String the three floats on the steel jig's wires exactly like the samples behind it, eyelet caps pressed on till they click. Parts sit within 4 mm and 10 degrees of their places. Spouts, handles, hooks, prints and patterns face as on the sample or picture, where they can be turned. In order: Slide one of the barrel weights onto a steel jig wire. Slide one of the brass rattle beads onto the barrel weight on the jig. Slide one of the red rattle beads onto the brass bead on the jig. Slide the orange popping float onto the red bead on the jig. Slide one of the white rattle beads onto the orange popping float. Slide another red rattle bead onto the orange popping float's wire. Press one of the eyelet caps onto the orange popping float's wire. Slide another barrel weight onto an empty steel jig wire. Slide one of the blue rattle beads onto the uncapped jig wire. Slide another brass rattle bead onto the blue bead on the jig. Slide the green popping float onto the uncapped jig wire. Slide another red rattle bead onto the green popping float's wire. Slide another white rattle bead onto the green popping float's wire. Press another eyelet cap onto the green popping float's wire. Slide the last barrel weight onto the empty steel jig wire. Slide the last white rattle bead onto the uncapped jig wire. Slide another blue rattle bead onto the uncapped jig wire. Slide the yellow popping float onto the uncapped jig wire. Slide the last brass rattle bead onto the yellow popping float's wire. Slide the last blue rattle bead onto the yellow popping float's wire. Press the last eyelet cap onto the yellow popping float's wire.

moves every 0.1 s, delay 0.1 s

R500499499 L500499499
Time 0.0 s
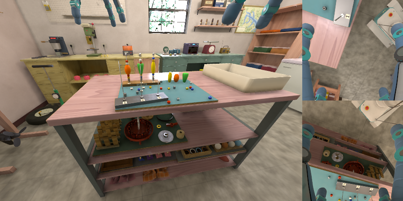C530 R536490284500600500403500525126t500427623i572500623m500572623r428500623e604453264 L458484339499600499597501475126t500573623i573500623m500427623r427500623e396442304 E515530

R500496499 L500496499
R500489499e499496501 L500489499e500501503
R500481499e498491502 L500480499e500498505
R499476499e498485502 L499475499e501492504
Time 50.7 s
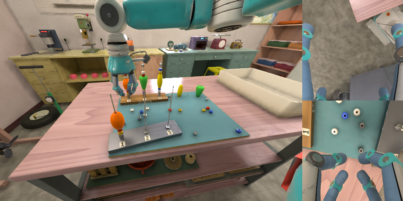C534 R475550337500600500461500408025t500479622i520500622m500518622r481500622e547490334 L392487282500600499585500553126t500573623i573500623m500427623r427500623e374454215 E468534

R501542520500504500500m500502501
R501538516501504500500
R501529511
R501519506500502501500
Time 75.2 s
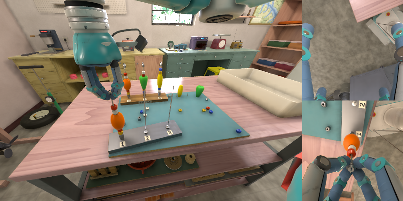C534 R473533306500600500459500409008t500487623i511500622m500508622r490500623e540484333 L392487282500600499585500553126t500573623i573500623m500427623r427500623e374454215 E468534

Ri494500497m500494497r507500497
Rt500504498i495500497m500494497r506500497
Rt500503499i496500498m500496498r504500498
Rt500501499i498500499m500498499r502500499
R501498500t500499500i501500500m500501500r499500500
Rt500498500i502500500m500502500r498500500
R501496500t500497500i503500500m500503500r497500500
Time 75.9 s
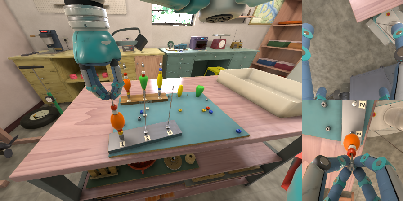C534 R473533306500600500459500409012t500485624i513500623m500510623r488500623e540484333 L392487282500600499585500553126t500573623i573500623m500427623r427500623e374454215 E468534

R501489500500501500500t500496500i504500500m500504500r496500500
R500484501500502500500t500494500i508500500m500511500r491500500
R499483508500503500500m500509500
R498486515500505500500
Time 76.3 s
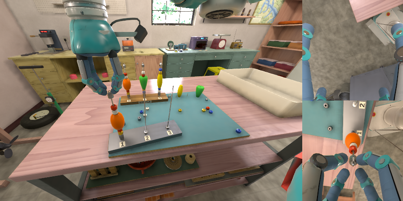C534 R473528307500600500457500410022t500480624i518500623m500516623r483500623e540482333 L392487282500600499585501553126t500573623i573500623m500427623r427500623e374454215 E468534

R497496521500505500500
R496508525500504500500
R497524525500505500500m500501500
R497536523500505500500
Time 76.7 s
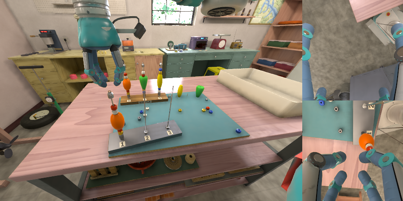C534 R471531318500600500449500414029t500478624i521500623m500521623r478500623e542482334 L392487282500600499585500553126t500573623i573500623m500427623r427500623e374454215 E468534

R498545518500504500500e501519497
R498549513501504500500
R499551509501505500500
R500550505500505501500
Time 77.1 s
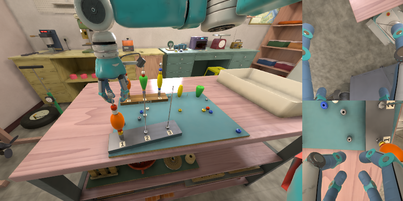C534 R470549325501600500444500417030t500478624i522500623m500522623r478500623e542489332 L392487282500600499585501553126t500573623i573500623m500427623r427500623e374454215 E468534

R500547503500505501500
R500543502501504500500
R500533500501503500500
R500523499500503500500
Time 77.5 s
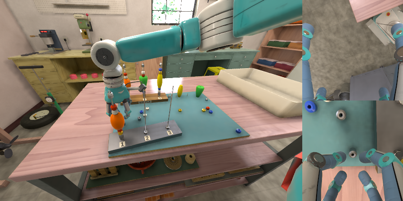C534 R470570326500600500439500421030t500478624i522500623m500522623r478500623e541500329 L392487282500600499585501553126t500573623i573500623m500427623r427500623e374454215 E468534

R501510499
R501502499
hold
hold
R500505499t500506500i495500500m500495500r506500500
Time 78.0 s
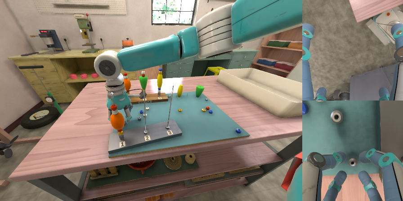C534 R470574326500600500437500422030t500478624i522500623m500522623r478500623e540504327 L392487282500600499585501553126t500573623i573500623m500427623r427500623e374454215 E468534

R500512499
R500513499t500506500i495500500m500495500
R500509500t500506500i495500500m500494500r506500500
R501505499t500506500i495500500m500494500r506500500
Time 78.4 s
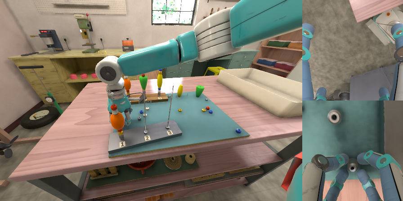C534 R470578326500600500437500422020t500484624i518500623m500518623r483500624e540506326 L392487282500600499585501553126t500573623i573500623m500427623r427500623e374454215 E468534

Rt500506500i495500500m500494500r506500500
Rt500506499i494500499m500494499r506500499
R500498499t500501499i494500500m500499499r505500499
R500495499t500505497i496500498m500494497r506500497
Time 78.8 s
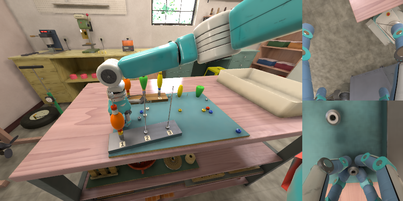C534 R470580326500600500437500422011t500489624i513500624m500514624r487500624e539506325 L392487282500600499585501553126t500573623i573500623m500427623r427500623e374454215 E468534

R500491499r505500497
R501483500
R501475500t500504499
R502464499
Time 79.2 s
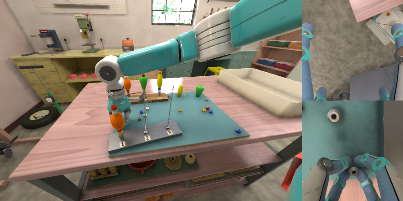C534 R470576326500600500437500422011t500489624i513500623m500514624r488500624e540505326 L392487282500600499585501553126t500573623i573500623m500427623r427500623e374454215 E468534

R503454498
R506448496e509474512
R509446494e510471512
R513446492
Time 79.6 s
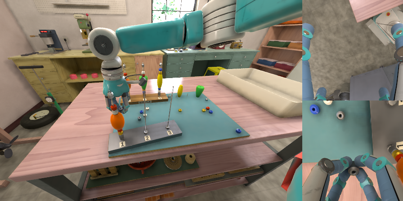C534 R472555325500600500437500422011t500489624i513500623m500514624r488500624e544493332 L392487282500600499585500553126t500573623i573500623m500427623r427500623e374454215 E468534

R517448490500500500500
R523451486
R528455483
R532463481
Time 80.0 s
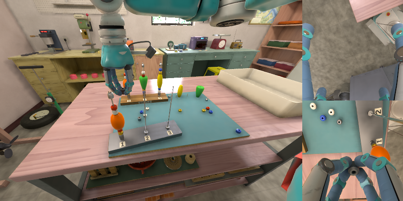C534 R480534320500600500437500422011t500489624i513500623m500514624r488500624e552483336 L392487282500600499585500553126t500573623i573500623m500427623r427500623e374454215 E468534

R533474480
R528487483
R520497488
R510501494
